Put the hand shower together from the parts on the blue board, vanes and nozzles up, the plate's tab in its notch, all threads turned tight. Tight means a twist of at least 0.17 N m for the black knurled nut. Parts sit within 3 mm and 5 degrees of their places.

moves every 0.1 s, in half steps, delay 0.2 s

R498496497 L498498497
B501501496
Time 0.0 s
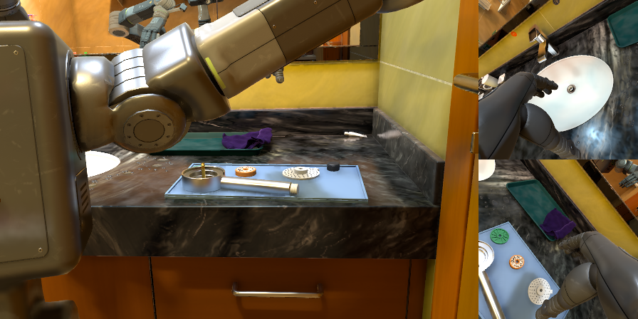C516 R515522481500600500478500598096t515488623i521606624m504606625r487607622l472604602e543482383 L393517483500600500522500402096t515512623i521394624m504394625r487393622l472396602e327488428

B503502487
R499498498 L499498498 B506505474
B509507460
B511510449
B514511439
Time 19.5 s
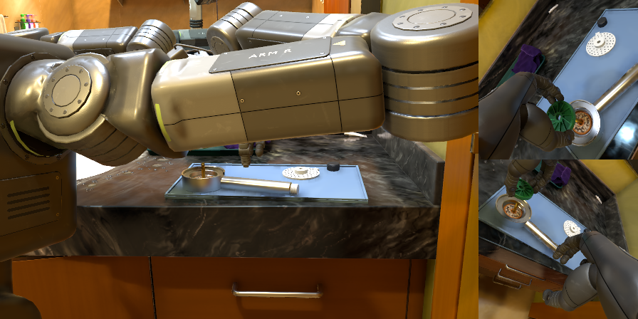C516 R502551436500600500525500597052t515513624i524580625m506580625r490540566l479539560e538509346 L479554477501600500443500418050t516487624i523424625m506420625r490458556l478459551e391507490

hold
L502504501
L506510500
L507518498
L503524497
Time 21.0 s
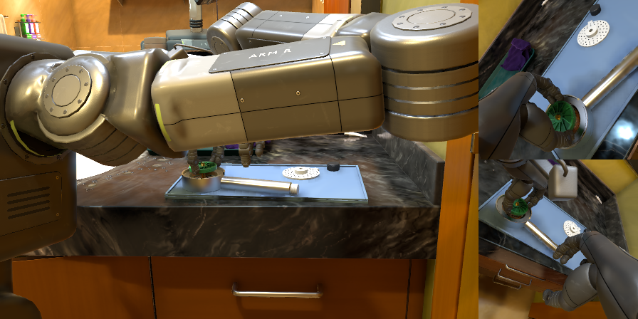C516 R502551436500600500525500597052t515513624i524580625m506580625r490540566l479539560e538509346 L480567477500600500443500418050t515487624i523424625m506420625r490457556l478459551e393515490

hold
hold
Lt501488499
L496498501
hold
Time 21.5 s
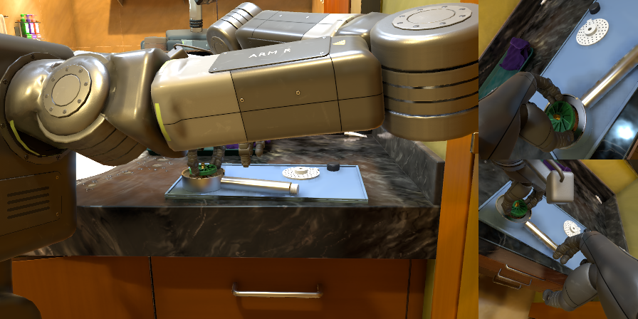C516 R502551436500600500525500597052t515513624i524580625m506580625r490540566l479539560e538509346 L480568477500600500443500418050t515487624i523424625m506420625r490457556l478459551e393515490

hold
hold
R501498509t500505500i500495500m500495500 L497498501500502500500t500494500i500503500m500503500
R505498523i499498500m500498500r500500499l500500499 L497498501500504500500t499500500i500501500m500501500
R510500539t500502500i500498500m500498500l500500499 L497496501t500501500i500499500m500499500
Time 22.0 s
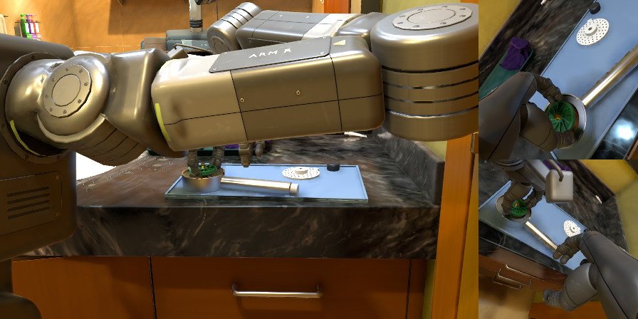C516 R502551436500600500525500597051t515514624i524580625m506580625r490540566l479539560e538509346 L480568477500600500443500418050t515487624i523424625m507420625r490457556l478459551e393515490

R511500554t500502500i500498500m500498500e504462544 L496494499t500501500i500498500m500498500
R516502571t501507499i500495499m500496499r500500499l500500499e503456560 L496482499t500501500i500497500m500497500
R518504584t500501500i500499500m500499500r500500501l500500501e500452574 L494470500t500502500i500497500m500497500
R523508588e497458577 L480452508i500495500r500501501l500501501
R525512587e496468575 L460444518i500495500r500500503l501502503
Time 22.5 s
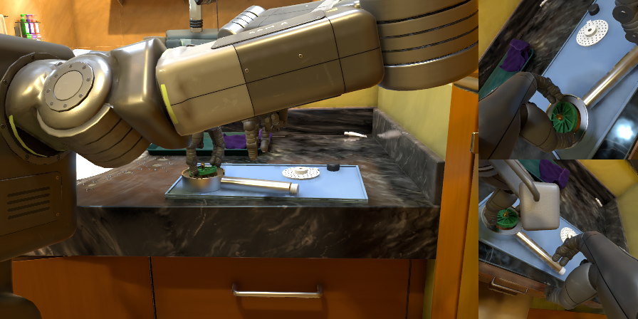C516 R506552450500600499525501597038t515521624i524574625m506575625r490540565l479539559e539500355 L480566477500600500442500419055t516490624i524421625m507417625r490457556l478459551e392514490

R530514584e495480570 L437444529t499500500r500501504l501502505
R535514584503498499500e494488568 L421452539r500503504
R542516582503488499500e494496561 L411462543r500502504
R546520577502476501500e497508552 L409470545r500502504l500500502
R546520564500460500500e502524545 L417480539499498502500r500500502
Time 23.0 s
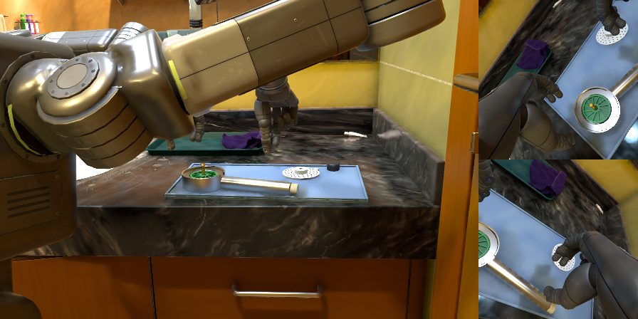C516 R514556472500600499524501597042t515519624i524575625m506576625r490540566l479539560e538492375 L466554484501600500442500419060t515491624i524416625m507416625r490460561l479461556e380508494

R545520554501446498500 L427486534r500500502l500500502
R543518542503440499500 L435490530r500500502
R540518533502436501500 L439494530r500500502l501500502
R535518527502434501500 L442496527500498500500
R529520520503434499500 L450500523
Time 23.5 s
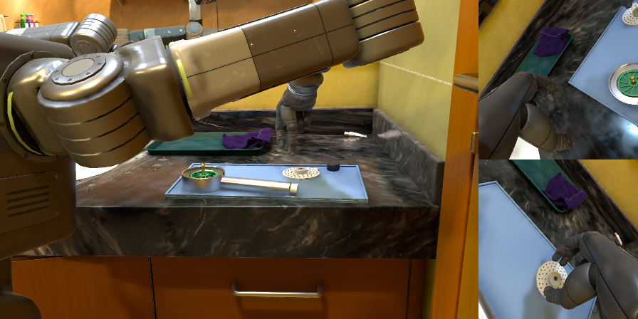C516 R526562487500600499483501598042t515519624i524575625m506576625r490540566l479539560e538498387 L447550494500600500443500418060t515491624i524416625m507416625r490460565l478461559e358507496

R523520512503436499500e487528557 L460506518
R513514505503448499500e484508552 L473508512
R506502502503470499500e488496530
hold
hold
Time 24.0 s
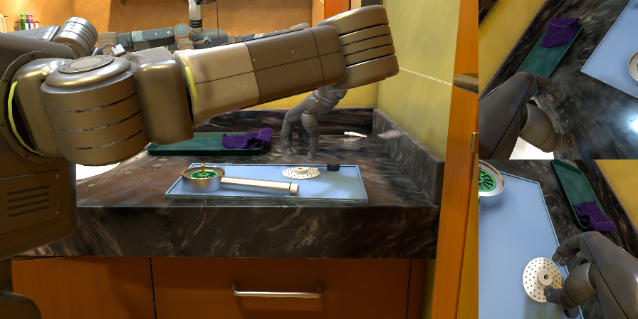C516 R532567491500600500436500577042t515519624i524576625m506576625r490540566l479539560e536507399 L437551499500600499443500418060t515491624i524416625m507416625r490460566l479461560e346509496

hold
R498498499
hold
R496498499
R496498501
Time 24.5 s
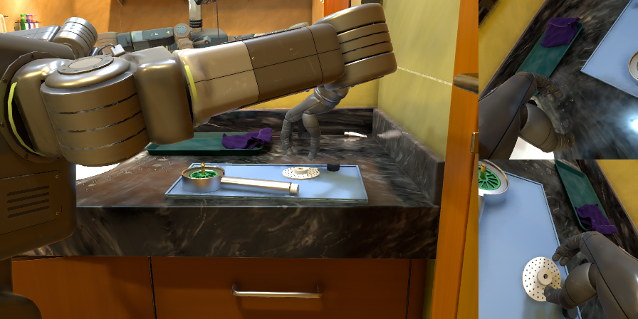C516 R532567491500600500435500576042t515519624i524575625m506576625r490540566l479539560e535507400 L437551499500600500443500418060t515491624i524416625m507416625r490460566l479461560e345509496

hold
hold
hold
R498508499
R498518499e497504508
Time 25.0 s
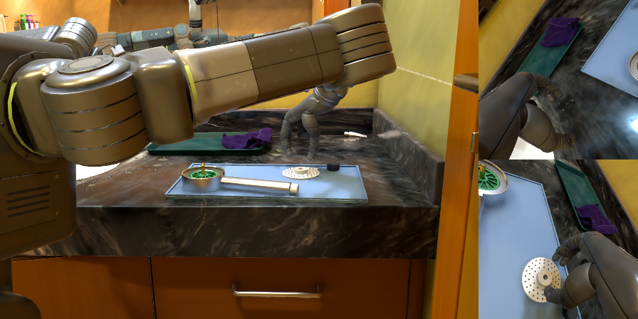C516 R532567491500600500435500576042t515519624i524575625m506576625r490540566l479539560e535507400 L437551499500600500443500418060t515491624i524416625m507416625r490460566l479461560e345509496

R498528499e496502511
R498530499e496502511
R498524499e496502511
R498514499e497500509
R498504499500500500500
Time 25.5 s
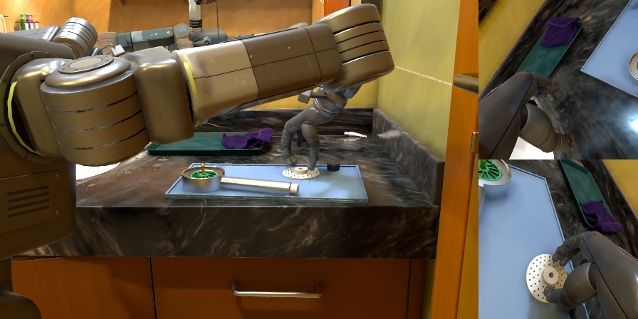C516 R532573492500600500435500576042t515519624i524576625m506576625r490540566l479539560e535507401 L437551499500600499443500418060t515491624i524416625m507416625r490460566l479461560e345509496

hold
hold
Rt500504500i500495500m500495500
hold
Rt500504500i500495500m500495500
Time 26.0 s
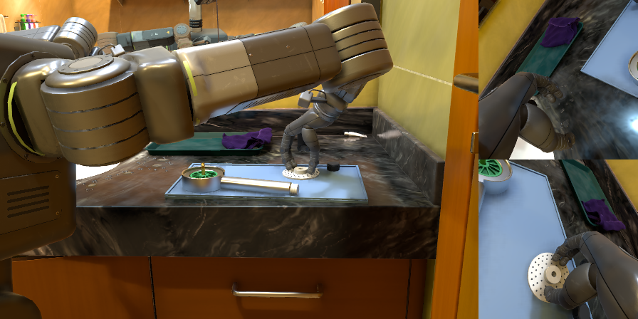C516 R532574492500600500435500576042t515519624i524575625m506575625r490540566l479539560e535507402 L437551499500600500443500418060t515491624i524416625m507416625r490460566l479461560e345509496

Rt500504500i500495500m500495500
Rt500504500i500495500m500495500
Rt500504500i500495500m500495500
Rt500504500i500495500m500495500
Rt500499500i500499500m500495500
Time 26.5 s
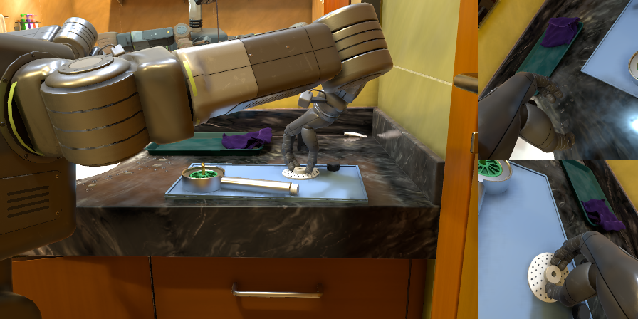C516 R532574492500600500435500576027t515525624i524567626m506566625r490540566l479539560e535507402 L437551499500600500443500418060t515491624i524416625m507416625r490460566l479461560e345509496

R499498497t500504499i499498499m500499499r500500499l500500499
Rt501509498i499497499m500498499r500500498l500500498
Rt501514497i499495499m500497498r500500497l501500497
Rt501512497m500496498r500500497
R496492499t501512497i499493498m500494498r500500497l501501497
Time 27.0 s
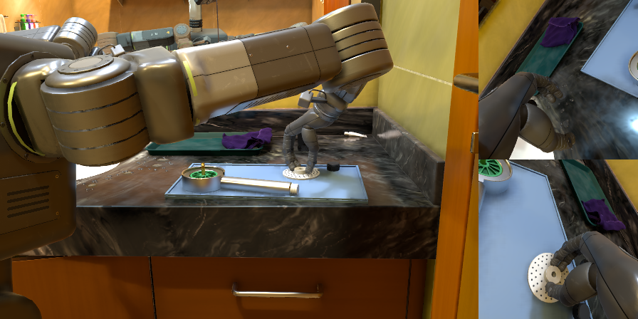C516 R532574492500600500435500576024t515526624i524565625m506564625r490540565l478539558e535507402 L437551499500600499443500418060t515491624i524416625m507416625r490460566l479461560e345509496

R496480499r500500497
R491460497500502500500r500500497l500500498
R479440493500506500500r500500497l500500498
R460430488500514500500
R438430483500524500500r500501497l500501498
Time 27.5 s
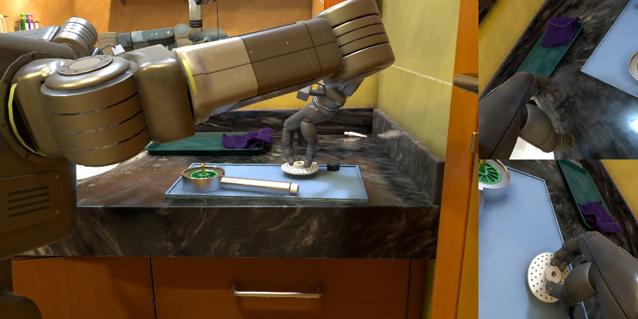C516 R530568491500600500436500577023t515527624i524565625m507564625r491540560l479540554e535503400 L437551499500600499443500418060t515491624i524416625m507416625r490460566l479461560e345509496

R419440478500534500500
R407454475500542500500
R399466474500548500500r499501499l500501499
R395476474500550500500e430374499
R405484474500548500500e410372516
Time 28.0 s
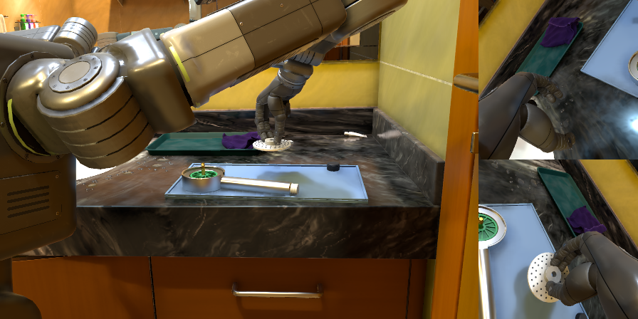C516 R513555487500600500459500591023t515527624i524565625m507564625r491541557l479541552e533489391 L437551499500600499443500418060t515491624i524416625m507416625r490460566l479461560e345509496

R424490476499540502500r500502499e430414514
R435496480499534502500e467466510
R441498482499532502500e493496508
R436496482499536502500e502510513
R428496482500540500500e506520525
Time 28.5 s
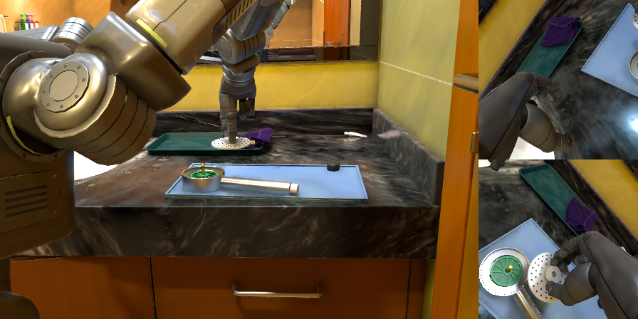C516 R491553480500600500496501600023t515527624i524565625m507564625r490543556l478542551e518465393 L437551499500600499443500418060t515491624i524416625m507416625r490460566l479461560e345509496

R436496484500538500500e509524530
R455496489502532501500e509526530
R477498492500520500500e508520520
R493498496500508500500
hold
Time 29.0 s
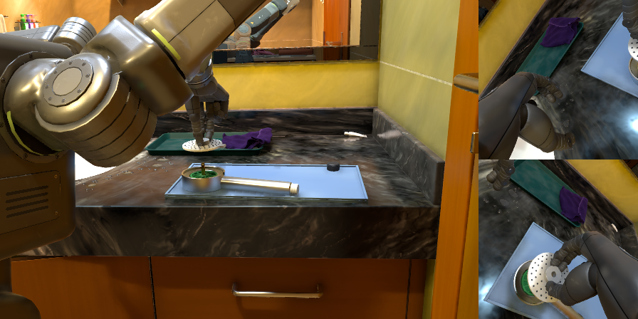C516 R478552477501600500524500597023t515527624i524565625m507564625r490543556l478542551e519470399 L437551499500600499443500418060t515491624i524416625m507416625r490460566l479461560e345509496

hold
hold
R498498499
hold
R500508500499502502500
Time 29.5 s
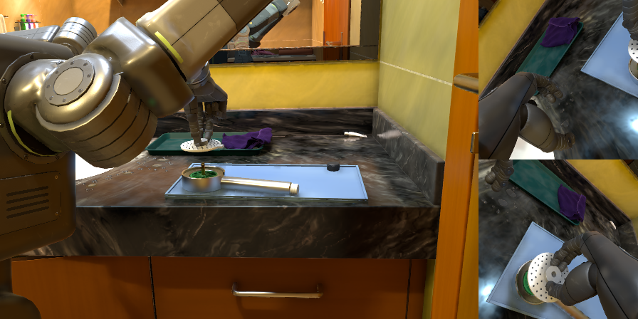C516 R478552477500600500525500597023t515527624i524565625m507564625r490543556l478542551e520471399 L437551499500600500443500418060t515491624i524416625m507416625r490460566l479461560e345509496

R502518501497504501500e511520512
R503528499497504501500e519536519 Le498494499
R502534501497504501500e523544520
R501532498497504501500e519540517
R501528498e514536515
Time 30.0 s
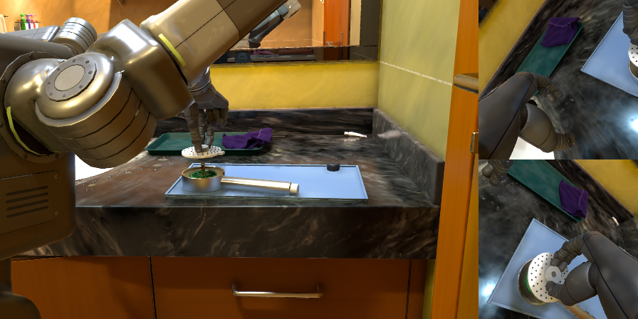C516 R479557477499600498527502596023t515527624i524565625m507564625r490543556l478542551e521474401 L437551499500600499443500418060t515491624i524416625m507416625r490460566l479461560e345509496

R498522499e511526510
R499520497e512528508
R499518497e513528506
R499518497e511524506
R501518498e506518506
